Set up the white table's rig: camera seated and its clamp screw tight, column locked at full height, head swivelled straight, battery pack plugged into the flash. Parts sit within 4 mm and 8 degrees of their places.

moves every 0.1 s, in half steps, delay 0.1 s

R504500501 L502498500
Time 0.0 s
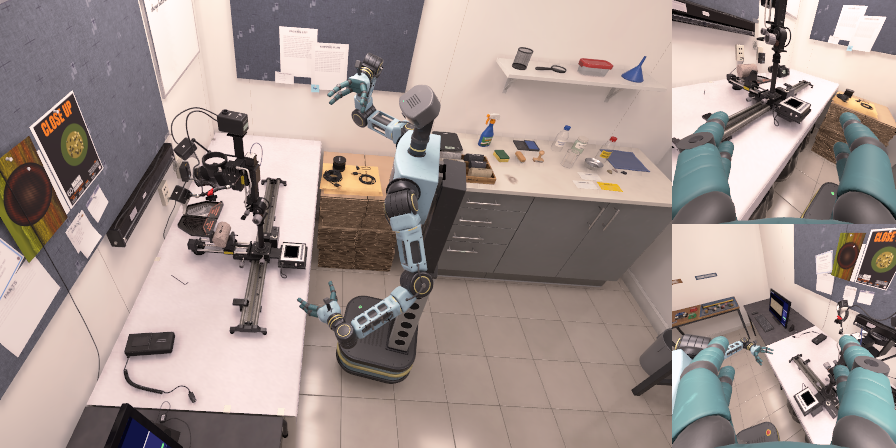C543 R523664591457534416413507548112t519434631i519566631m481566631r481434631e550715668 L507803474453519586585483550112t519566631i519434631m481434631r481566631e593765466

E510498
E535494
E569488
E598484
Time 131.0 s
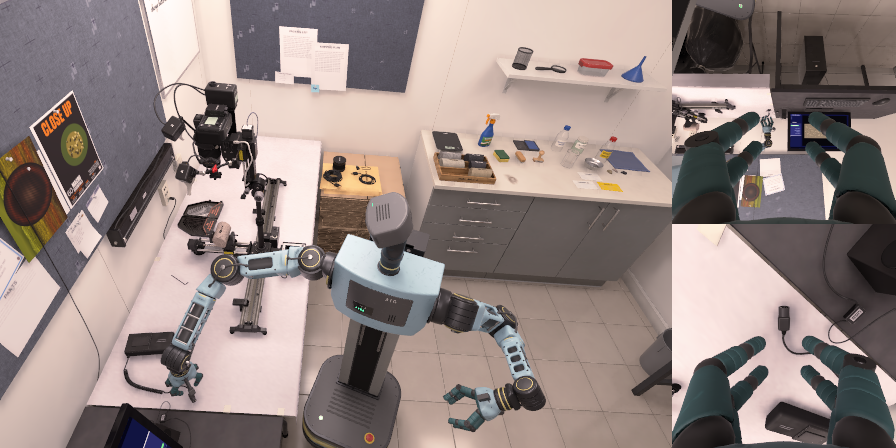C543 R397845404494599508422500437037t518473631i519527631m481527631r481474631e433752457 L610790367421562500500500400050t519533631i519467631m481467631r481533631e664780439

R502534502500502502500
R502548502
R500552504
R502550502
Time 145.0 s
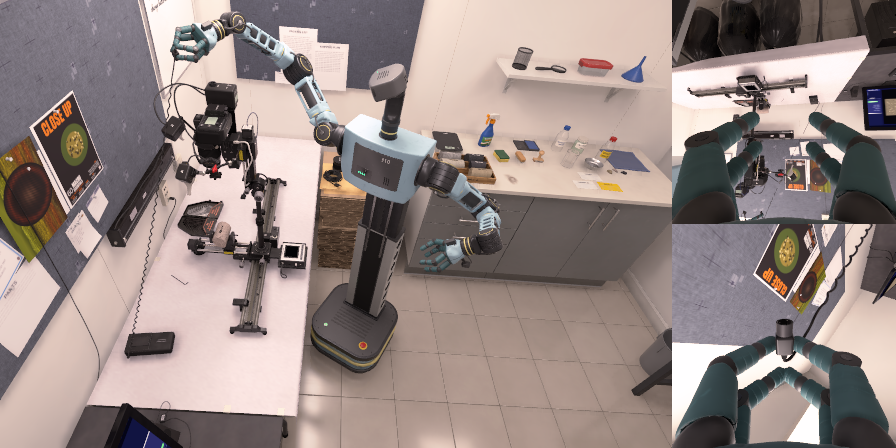C543 R388617568436517425570551451010t519487630i519514631m481505627r481496627e476655639 L598749487423562516480500402050t519533631i519467631m481467631r481533631e665740546

B457474488
B465479491
B475485493
B486491496
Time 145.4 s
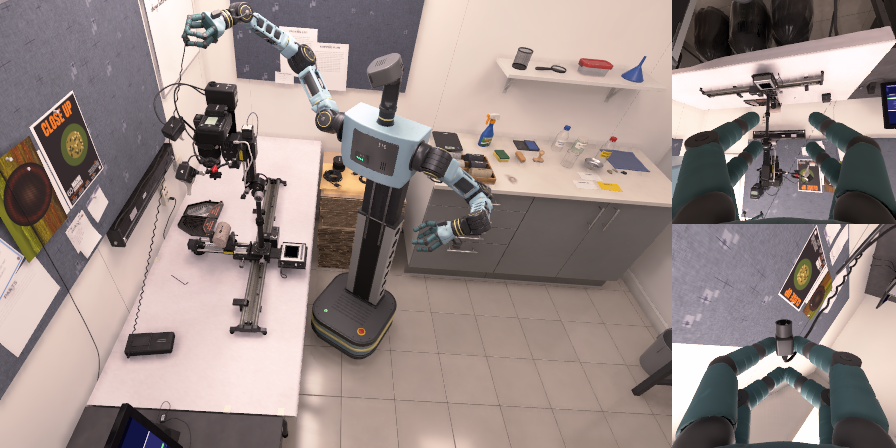C543 R388617594434516427569551449011t518487630i519514631m481505627r481496627e478655660 L596749505423562517477499403050t519533631i519467631m481467631r481533631e664740561

hold
hold
hold
hold
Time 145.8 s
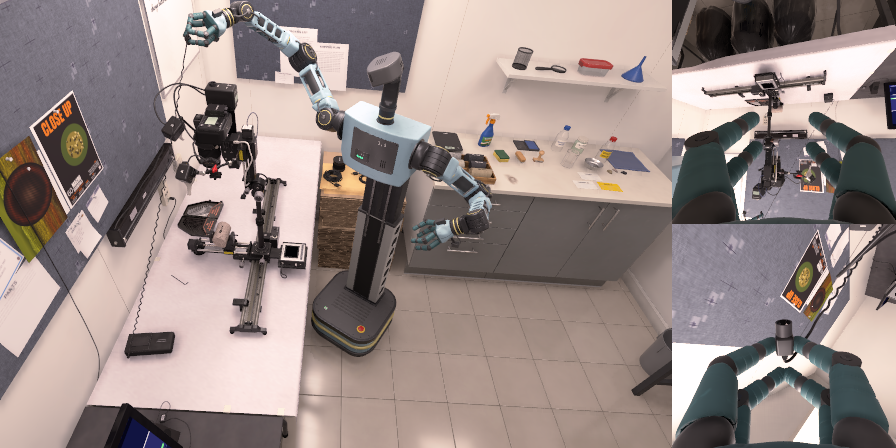C543 R388617592433517427569552449011t518487630i519514631m481505627r481496627e478655661 L595750504423562518477500403050t519533631i519467631m481467631r481533631e664740563

hold
hold
hold
hold
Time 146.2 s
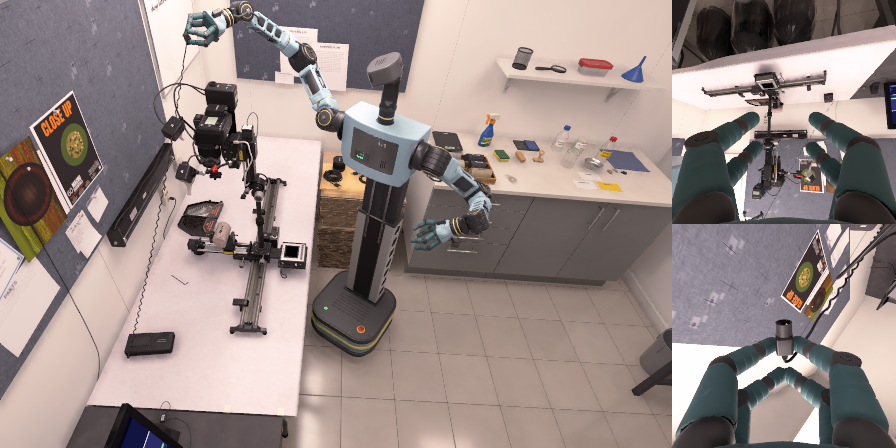C543 R388617594433516427569551449011t518487630i519514631m481505627r481496627e478655662 L595749505423562518477500403050t519533631i519467631m481467631r481533631e664740563

hold
hold
hold
hold
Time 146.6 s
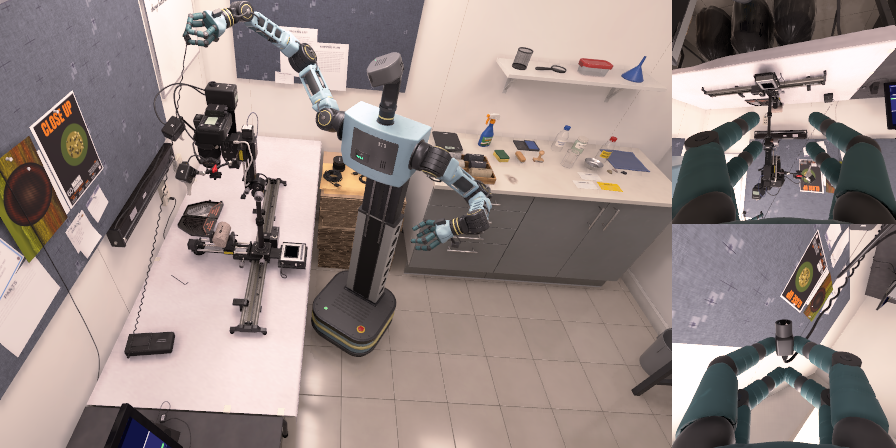C543 R388617593433517427569552449011t518487630i519514631m481505627r481496627e478655662 L595749505423562518477500403050t519533631i519467631m481467631r481533631e664740563

hold
hold
hold
hold
R504502501498498499500
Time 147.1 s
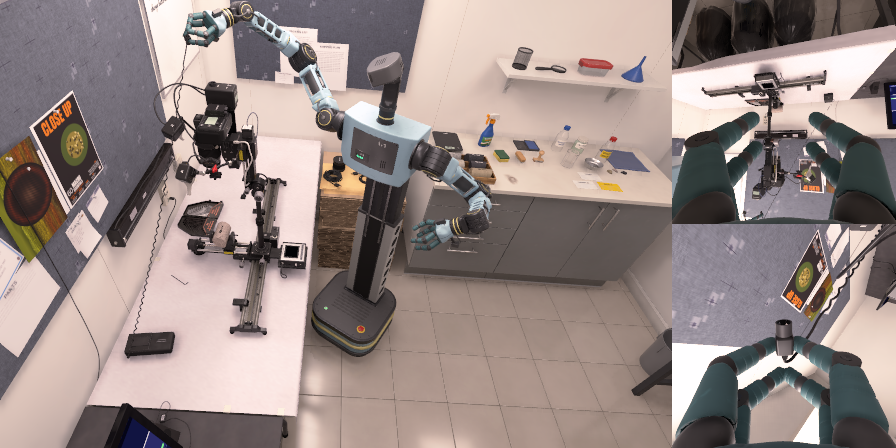C543 R388617594433516427569552449011t518487630i519514631m481505627r481496627e478655662 L595749505423562518477500403050t519533631i519467631m481467631r481533631e664740563

R507504502497494495500
R512512505492486492500
R514516507488480487500
R519524507485474481500
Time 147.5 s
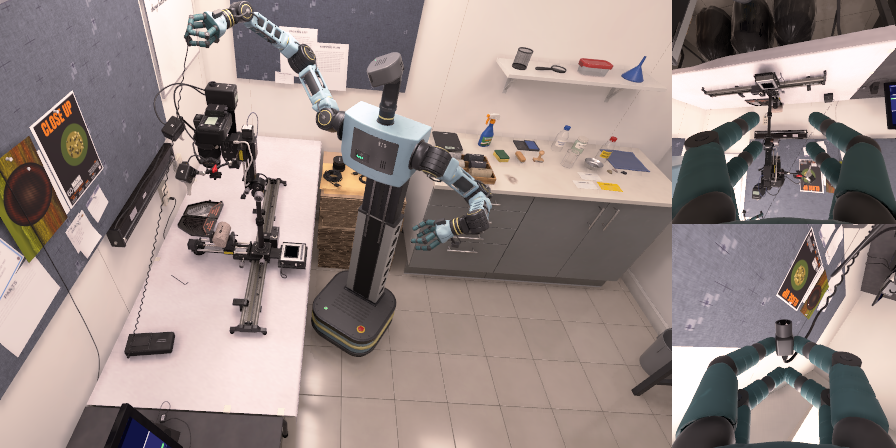C543 R389619594439516423574547451011t518487630i519514631m481505627r481496627e476658663 L596749505423562518477500403050t519533631i519467631m481467631r481533631e664740563

R521528509482470478500
R523532508481466476500
R525532508479466477500
R525534508479466477500
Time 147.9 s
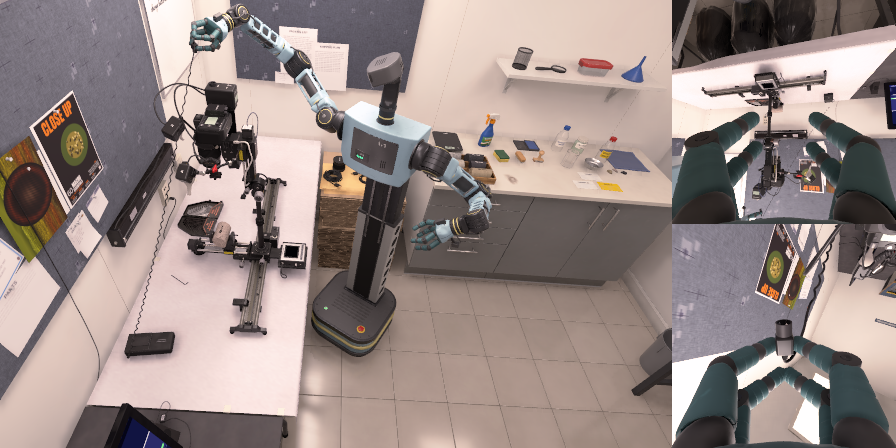C543 R393624595456514412587531461011t518487630i519514631m481505627r481496627e472666666 L595749505423562518477500403050t519533631i519467631m481467631r481533631e664740563

R525534508479466477500t501529483i500455461
R527532507481464474500
R524532506481464474500
R524532506481464476500
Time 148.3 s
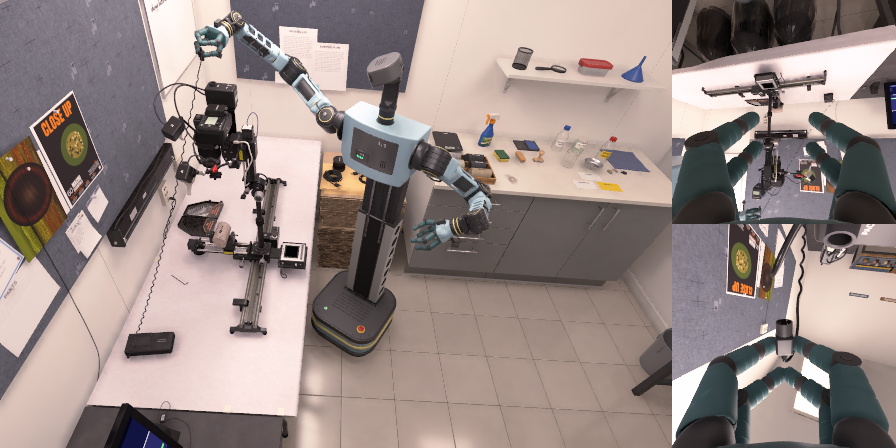C543 R397630596476508403596514477011t519487630i519514631m481505627r481496627e467674667 L595749505423562518477500403050t519533631i519467631m481467631r481533631e664740563

R524534504482466478500
R523536500485472481500
R519538495487476483500
R516540490491484488500
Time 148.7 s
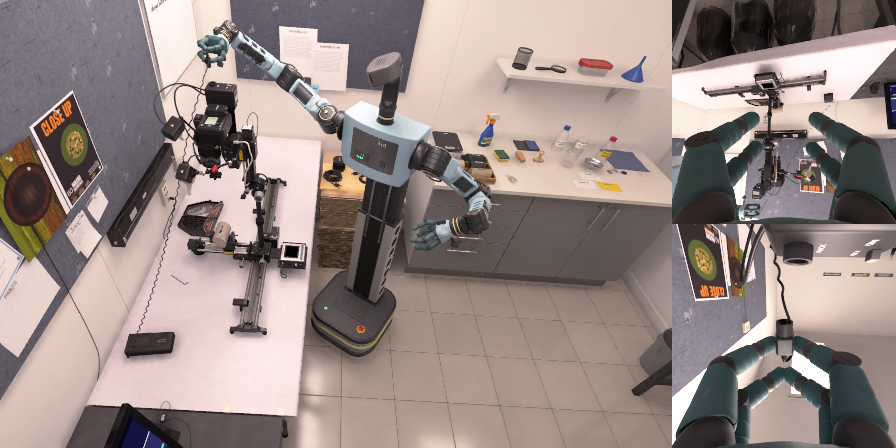C543 R401635596493500400600501493010t519487630i519514631m481505627r481496627e463682667 L595749505423562518477500403050t519533631i519467631m481467631r481533631e664740563

R511540487494490493500t500528484i500456464m500468473r500532473
R507536488t500523489i500462473m500474481r500526481
R504530491t500517493i500468480m500481488r500519488
R503522495t499513495i500474485m500486492r500514492
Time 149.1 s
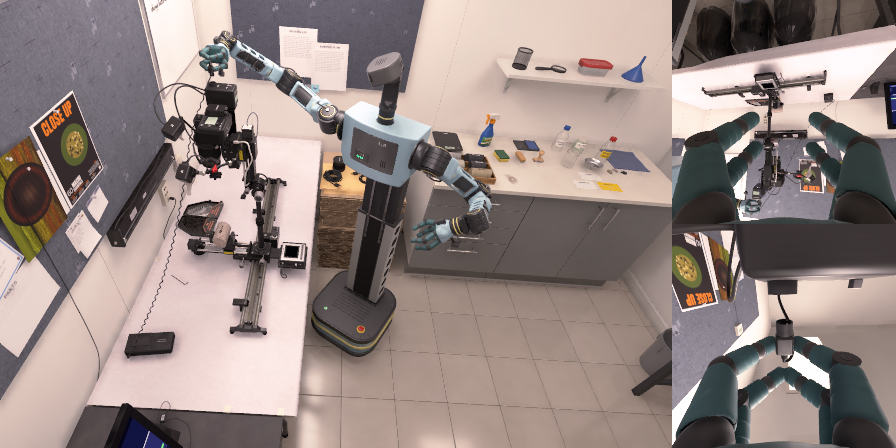C543 R402642595497497400600498497011t519486630i519514631m481505627r481496627e464686669 L595749505423562518477500403050t519533631i519467631m481467631r481533631e664740563

R503514497i500474486m500486493
Ri500475486
Rr500514492
Ri500475487
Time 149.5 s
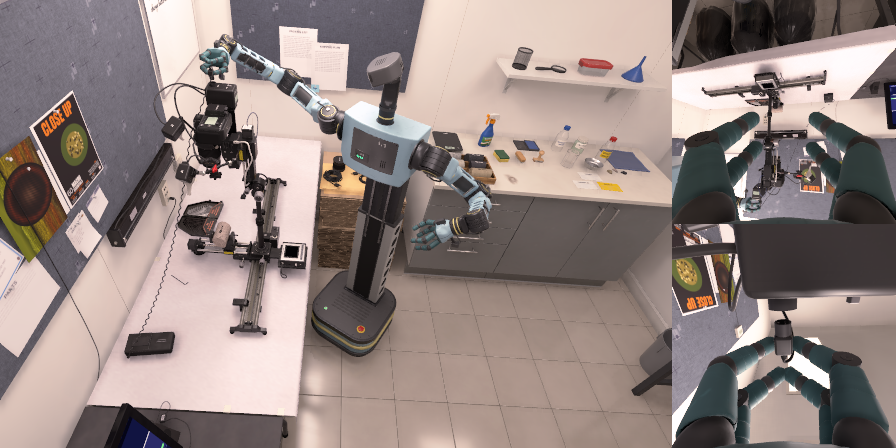C543 R402643594497497400600498497012t518486631i519514630m481506628r481495628e465686670 L595749505423562518477500403050t519533631i519467631m481467631r481533631e664740563

hold
hold
hold
Ri500476488m500487493r500513493
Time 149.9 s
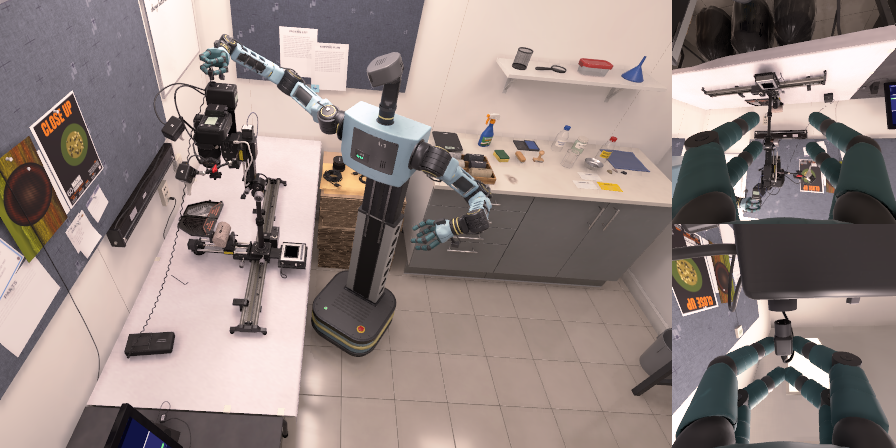C543 R402644594497497400600498497012t518486631i519514630m481506628r481495628e465686669 L595749505423562518477500403050t519533631i519467631m481467631r481533631e664740563

hold
hold
hold
hold
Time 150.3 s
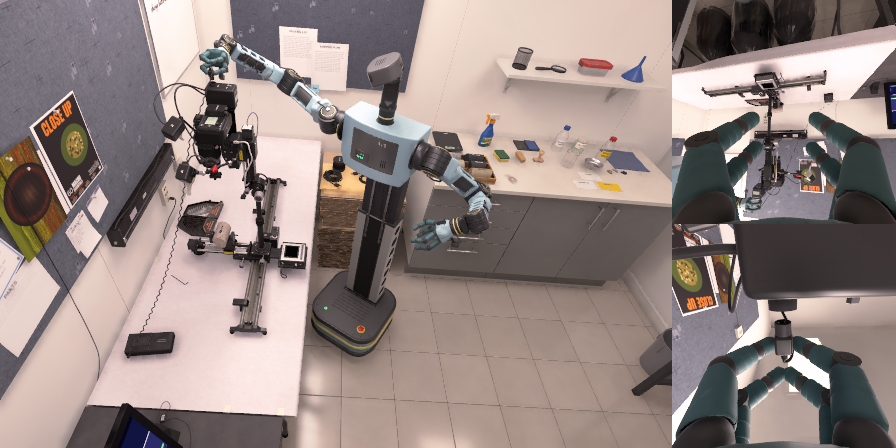C543 R402644594497497400600498497012t518486631i519514630m481506628r481495628e465686669 L595749505423562518477500403050t519533631i519467631m481467631r481533631e664740563

R504500499
hold
hold
R504498499
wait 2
R502502499496498499500
R501506502492498500500
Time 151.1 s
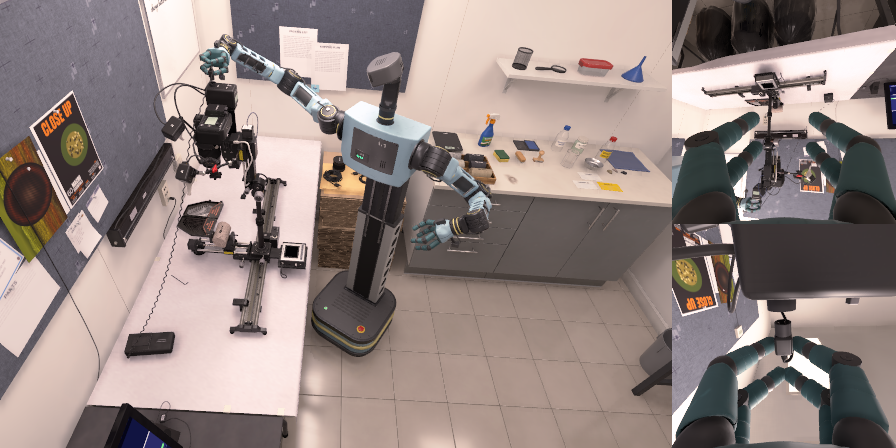C543 R402644594497497400600498497012t518486631i519514630m481506628r481495628e465686670 L595749505423562518477500403050t519533631i519467631m481467631r481533631e664740563

R501512504488498501500
R503516503488498501500
R503516503
R504514501496500499500
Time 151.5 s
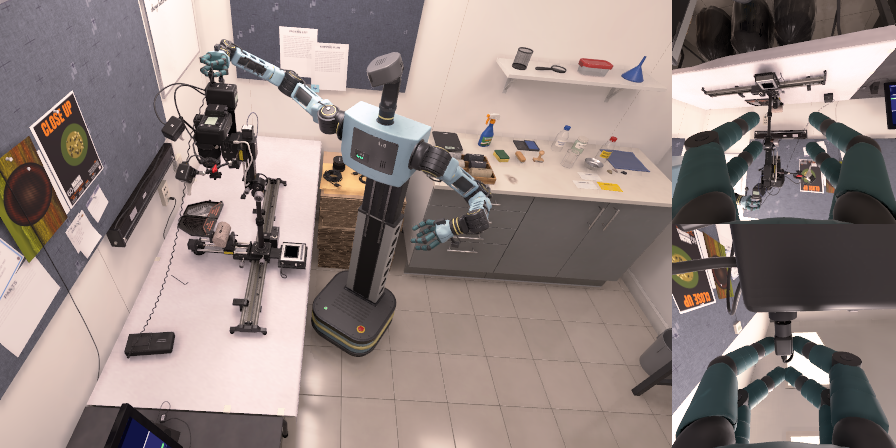C543 R402646594498490400600498499012t518486631i519514630m481506628r481495628e466689671 L595749505423562518477500403050t519533631i519467631m481467631r481533631e664740563

R502512501
hold
hold
Rt501516494i500475487m500485492r500515492
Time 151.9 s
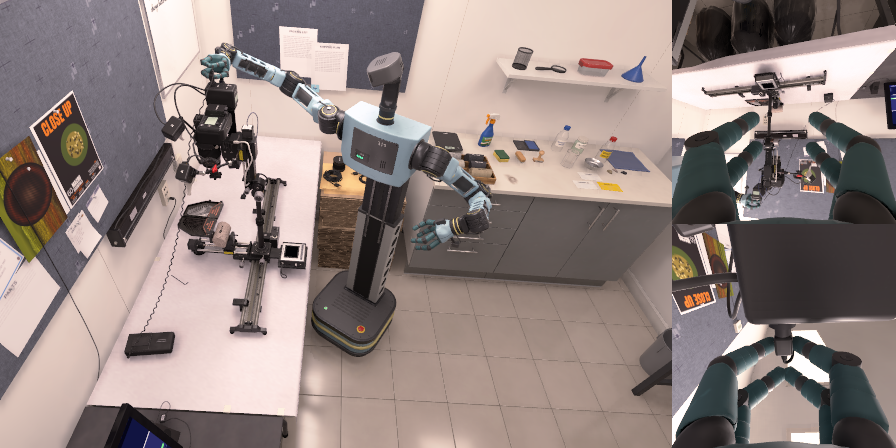C543 R402647595498489401600498498012t518486631i519514630m481506628r481495628e467689672 L596749505423562518477500403050t519533631i519467631m481467631r481533631e664740563

Rt501519491i500471483m500481488r500519488
R502502499t501522489i499467479m500477485r500523485
Rt501524488i499464476m500474482r500526482
Rt501527485i500461471m500471478r500529477
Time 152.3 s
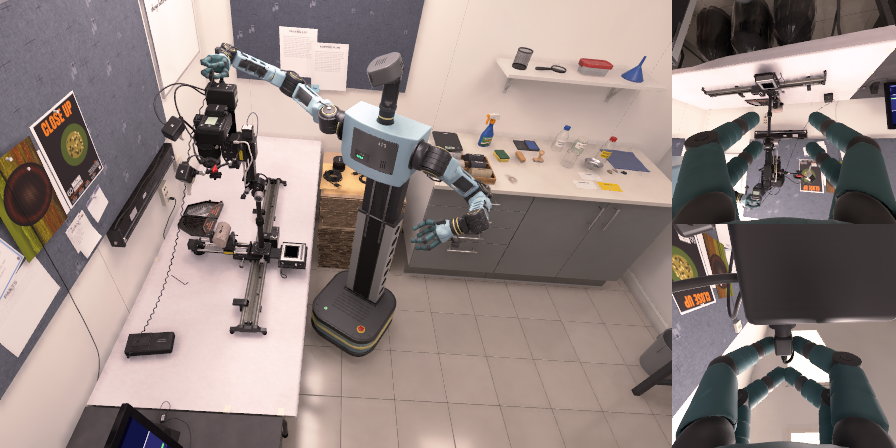C543 R402647595498489401600498498011t518486631i519513630m481506628r481496628e467689672 L595749505423562518477500403050t519533631i519467631m481467631r481533631e664740563

R501506498t500530483i500458467m500468474r500532474
R501510496
R500516494t500529483
R500520492
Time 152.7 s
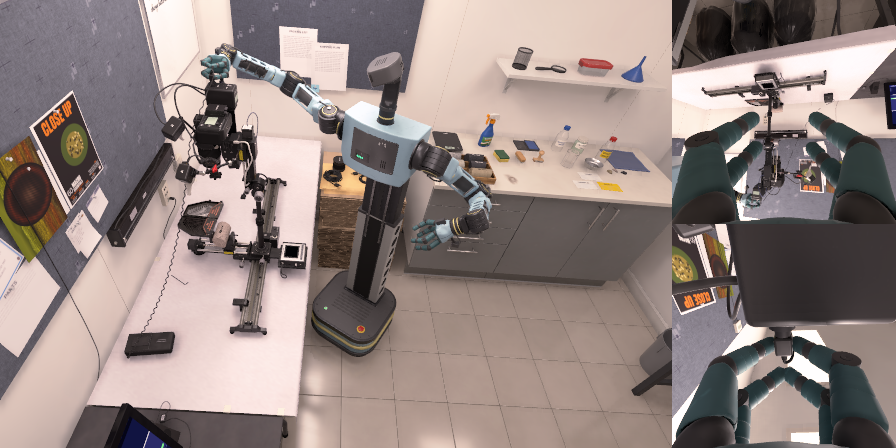C543 R402648595498489401600498498011t518486630i519513630m481505627r481496627e467689672 L596749505423562518477500403050t519533631i519467631m481467631r481533631e664740563

R498520492
hold
R496514493t501530482i500459470m500468475
hold
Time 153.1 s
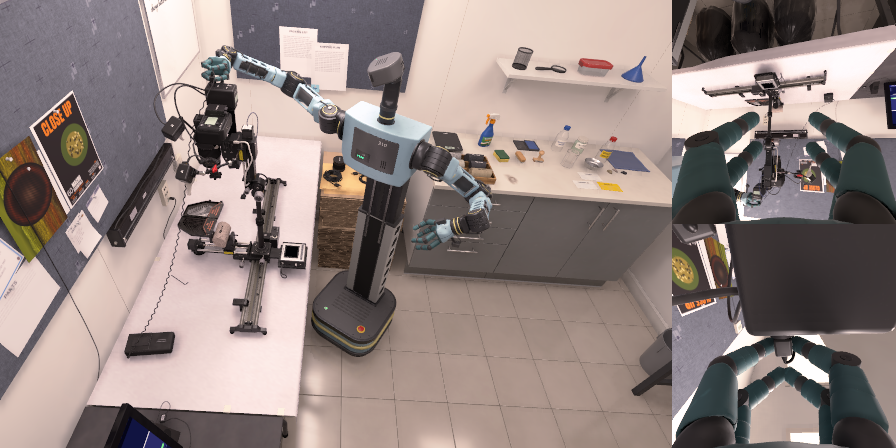C543 R402650595498489401600498498011t517486630i519513630m481505627r481496627e467690672 L596749505423562518477500403050t519533631i519467631m481467631r481533631e664740563

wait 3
R498504494
R499500496
R499496498
R502492499
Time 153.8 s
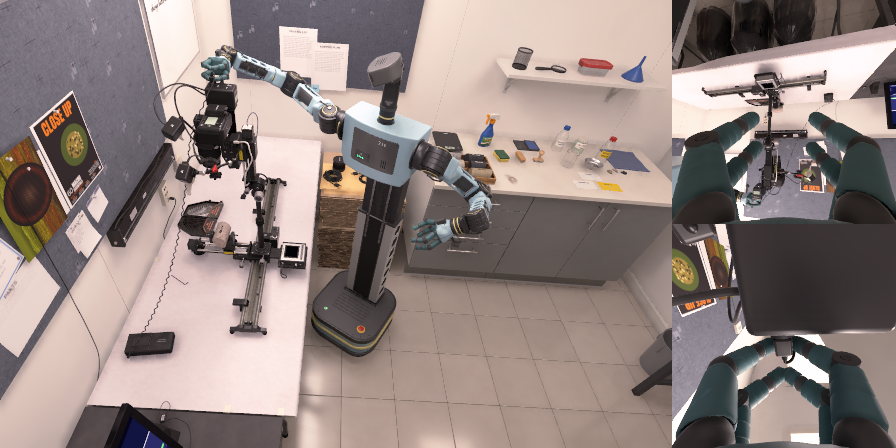C543 R402649595498490401600498498011t517486630i519513630m481505627r481496627e467689672 L596749505423562518477500403050t519533631i519467631m481467631r481533631e664740563

R502492499i500459468m500468474
hold
hold
hold
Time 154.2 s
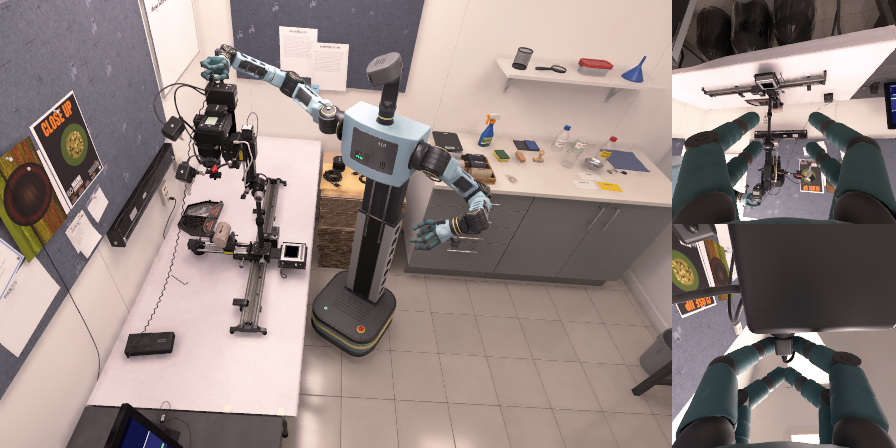C543 R402649595498490401600497499011t518486630i519513630m481505627r481496627e467689672 L595749505423562518477500403050t519533631i519467631m481467631r481533631e664740563

Rt500530482i500458468r500532473
hold
hold
R504498499500500500500
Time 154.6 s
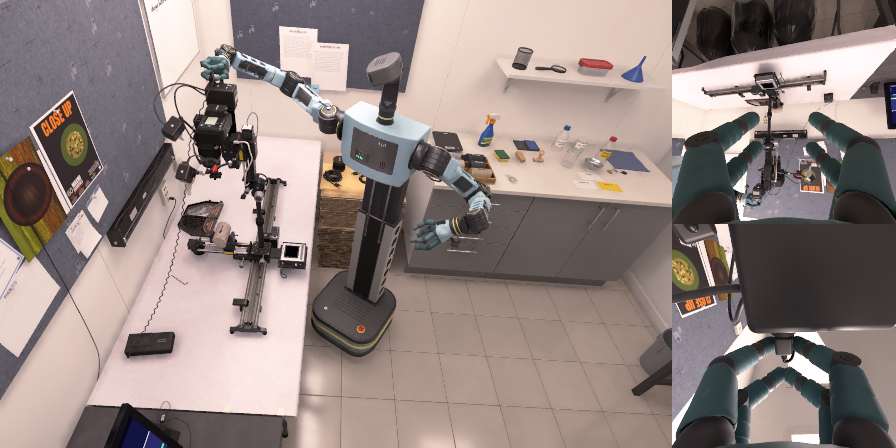C543 R402649595498490401600497498011t518486630i519513630m481505627r481496627e467689672 L595749505423562518477500403050t519533631i519467631m481467631r481533631e664740563

hold
hold
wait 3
Ri500458467m500468473
Rm500469473r500531473
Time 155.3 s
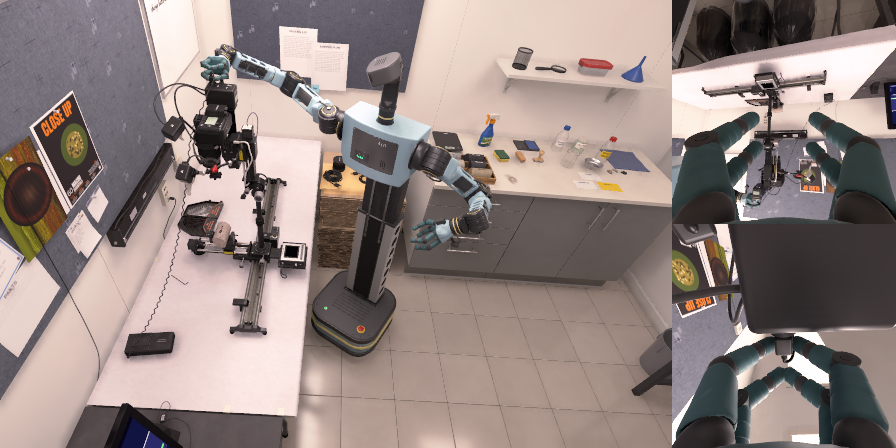C543 R402649595498490401600497498011t518486630i519514630m481505627r481496627e467689672 L595749505423562518477500403050t519533631i519467631m481467631r481533631e664740563

Rt500522489i500467480m500477483r500523483
R504496501t500507497i500489496m500495496r500505496
R504494501499500502500t500499500i500501500m500505500r500495500
Rt500498500i500502500m500506500r500494500
hold
Rt500498500i500502500m500504501r500496501
Rt500498500
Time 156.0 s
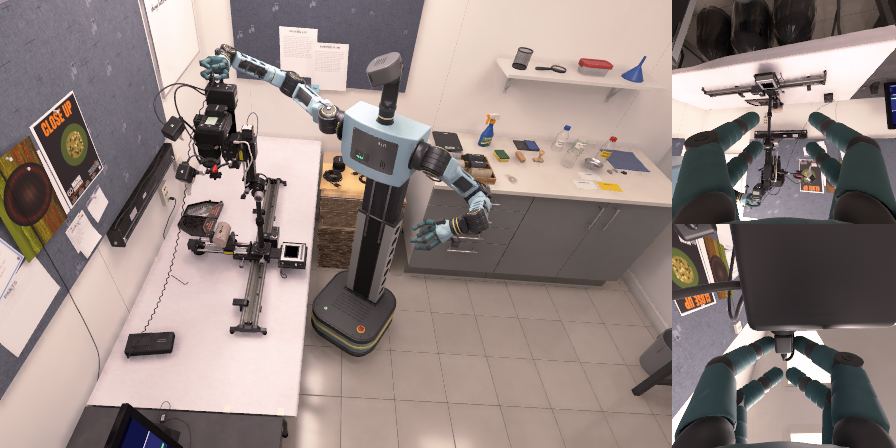C543 R402648595498489401600498498017t519483631i519516631m481511627r481490627e467689672 L595749505423562518477500403050t519533631i519467631m481467631r481533631e664740563

Rt500498500
Rt500496500i500504500m500506502r500493502
R502500499t500497500m500508502r500491502
R501502504t500495500i500506500m500511502r500488502
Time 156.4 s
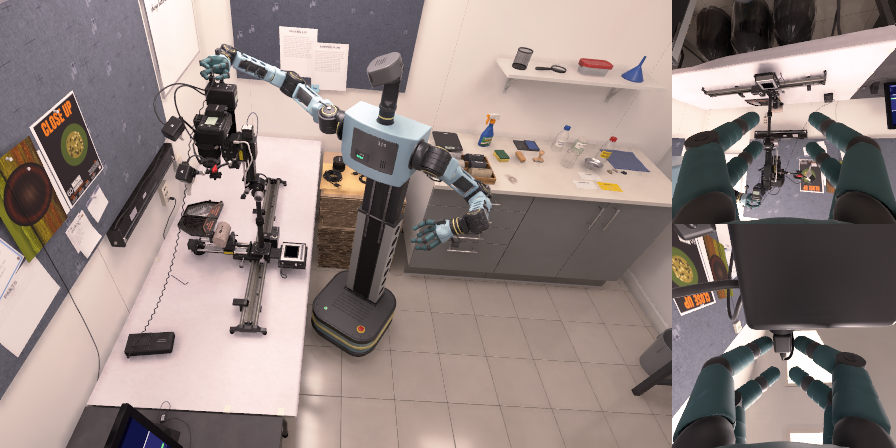C543 R402648595498489401600498499024t519479631i519520631m481516629r481485629e467689672 L595749505423562518477500403050t519533631i519467631m481467631r481533631e664740563

R502502516m500509502r500491502
R503504532t500495500i500506500m500509501r500491501
R504504553m500506501
R504506569t500495500i500505500m500505500r500494500
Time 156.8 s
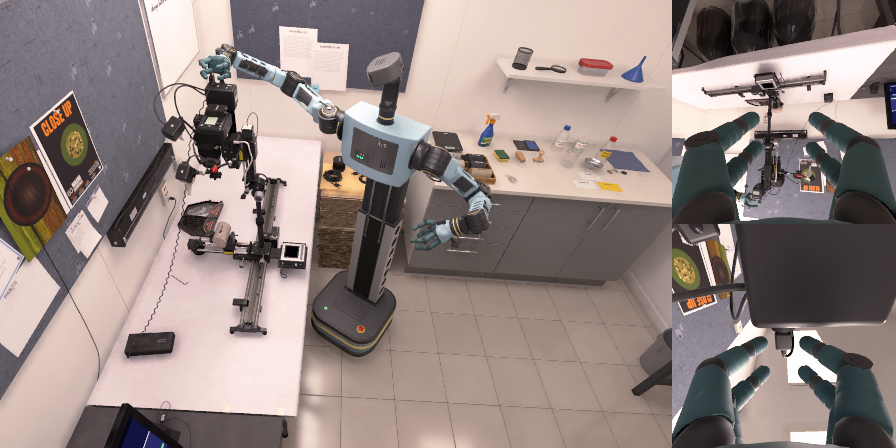C543 R402649599498489401600498498035t519474631i519525631m481526631r481474631e468689673 L595749505423562518477500403050t519533631i519467631m481467631r481533631e664740563

R505508588i500504500
R506510600t500495500i500505500m500504500r500496500
R506510606
R505510602i500503500m500503500r500497500
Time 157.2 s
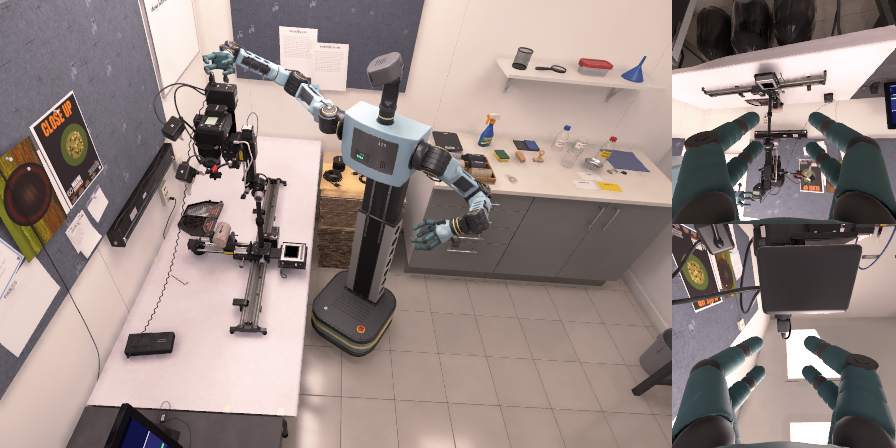C543 R403651615498489401600498498044t519469631i519530631m481530631r481470631e472690676 L595749505423562518477500403050t519533631i519467631m481467631r481533631e664740563

R503510582
R503506557
R502502531
R503500512
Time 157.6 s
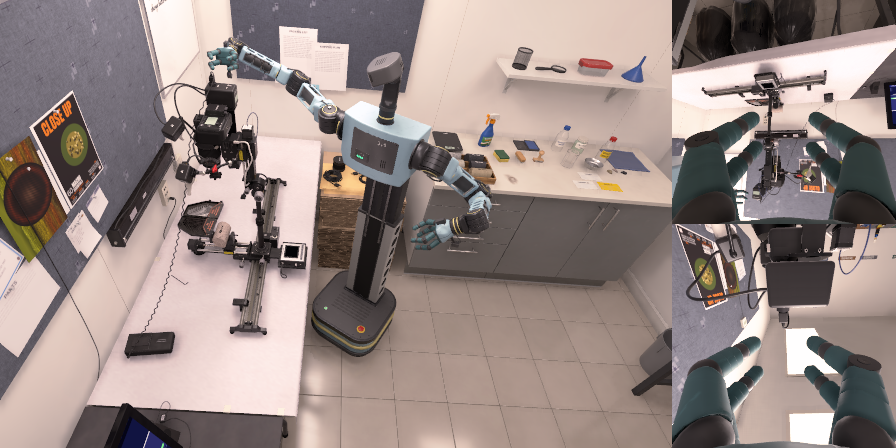C543 R403652627498489401600498498047t519469631i519531631m481531631r481468631e473690677 L595749505423562518477500403050t519533631i519467631m481467631r481533631e664740563

hold
hold
hold
hold
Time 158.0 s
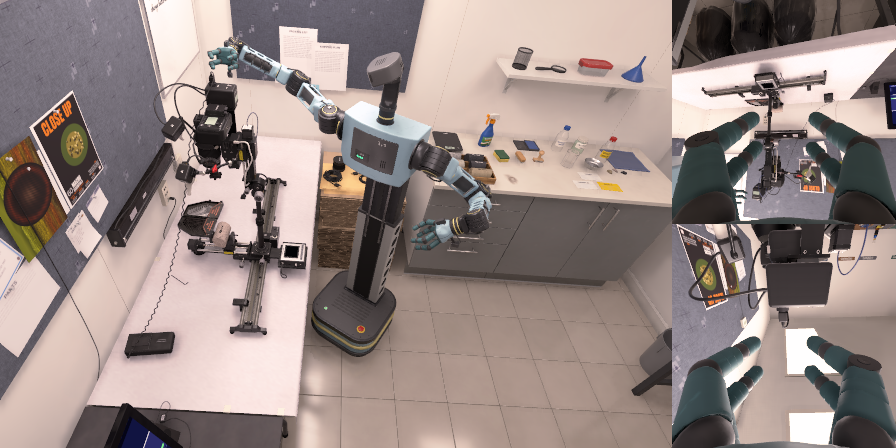C543 R403652627498489401600498499047t519469631i519531631m481531631r481468631e473690677 L595749505423562518477500403050t519533631i519467631m481467631r481533631e664740563

hold
hold
hold
hold
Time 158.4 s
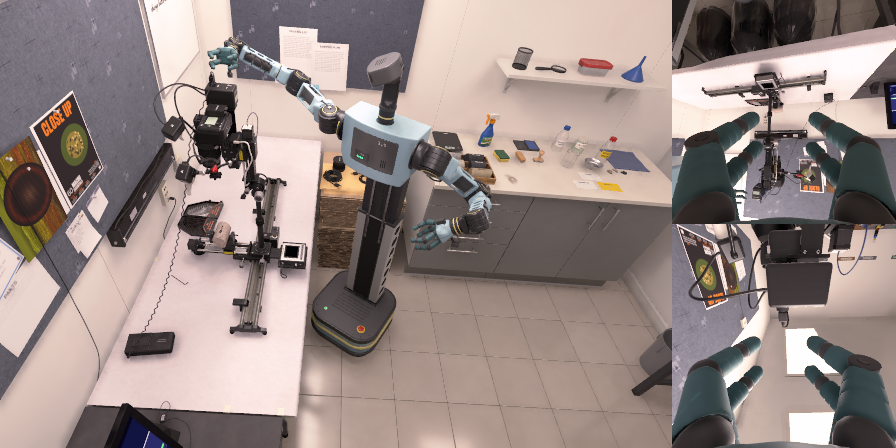C543 R403652627498489401600498499047t519469631i519531631m481531631r481468631e473690677 L595749505423562518477500403050t519533631i519467631m481467631r481533631e664740563

done
